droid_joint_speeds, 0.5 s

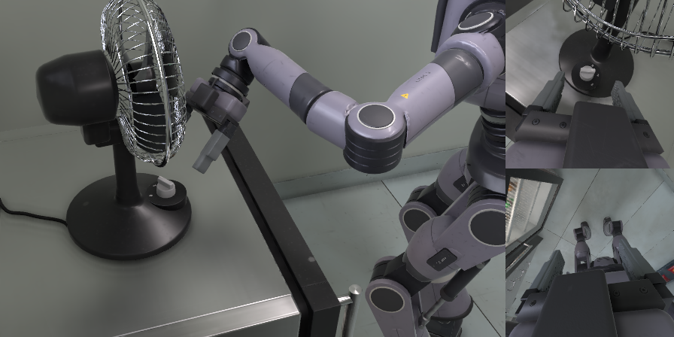R joints 119 4 -87 90 -61 95 -92, 340 35 233, 0 0 -100, 0 -100 0, 94. L joints 59 72 -59 104 -148 101 -84, 455 557 96, 23 72 -65, 95 -30 1, 81. Torso joints 365. Camera -23 1339 789, 32 -72 -62, -90 -44 4

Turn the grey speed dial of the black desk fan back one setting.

[0.00, 0.00, 0.00, 0.00, 0.00, 0.00, 0.00, 0.00, 0.03, 0.28, 0.09, 0.54, 0.19, -0.02, -0.14, 0.00, 0.000]
